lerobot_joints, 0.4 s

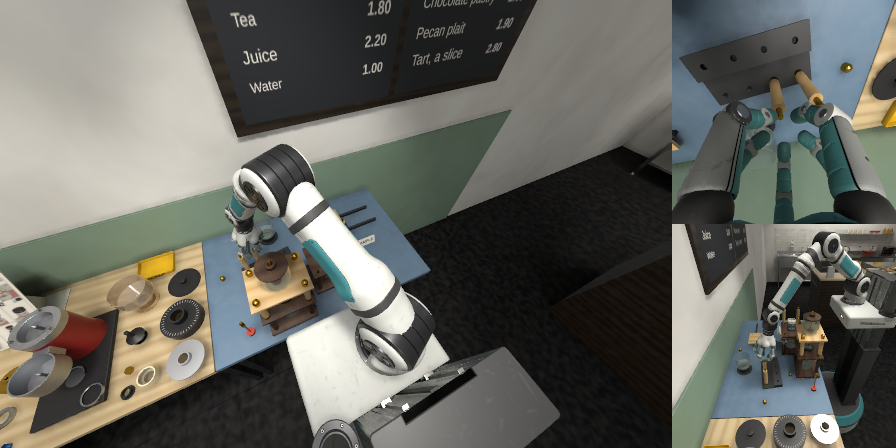R joints -25 47 95 3 25 -6, 625 266 175, 20 11 -97, 86 46 22, 36, tips 0 -26 146, 25 -8 147, 15 21 146, -15 21 147, -25 -8 147. Torso joints 852. Base. Head -25 52. Camera 11 157 972, 56 -26 -79, -42 -91 0
{"j1.pos": -24.6, "j2.pos": 46.6, "j3.pos": 95.0, "j4.pos": 2.8, "j5.pos": 25.4, "j6.pos": -6.3, "grip.pos": 23, "thumb_x.pos": 0.0, "thumb_y.pos": -26.3, "thumb_z.pos": 146.4, "index_x.pos": 25.2, "index_y.pos": -8.2, "index_z.pos": 146.9, "middle_x.pos": 15.5, "middle_y.pos": 21.1, "middle_z.pos": 146.2, "ring_x.pos": -15.3, "ring_y.pos": 21.2, "ring_z.pos": 146.8, "little_x.pos": -25.3, "little_y.pos": -8.1, "little_z.pos": 146.7, "t1.pos": 852.4, "forward.pos": 0.0, "left.pos": 0.0, "turn_left.pos": 0.0, "pan.pos": -25.0, "tilt.pos": 52.0}

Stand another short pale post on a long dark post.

{"j1.pos": -24.5, "j2.pos": 51.0, "j3.pos": 93.6, "j4.pos": 3.3, "j5.pos": 22.4, "j6.pos": -6.9, "grip.pos": 23, "thumb_x.pos": 0.0, "thumb_y.pos": -26.3, "thumb_z.pos": 146.4, "index_x.pos": 25.1, "index_y.pos": -8.1, "index_z.pos": 146.9, "middle_x.pos": 15.7, "middle_y.pos": 21.3, "middle_z.pos": 146.3, "ring_x.pos": -15.1, "ring_y.pos": 21.1, "ring_z.pos": 146.8, "little_x.pos": -25.4, "little_y.pos": -8.0, "little_z.pos": 146.7, "t1.pos": 852.4, "forward.pos": 0.0, "left.pos": 0.2, "turn_left.pos": 0.0, "pan.pos": -25.0, "tilt.pos": 51.9}
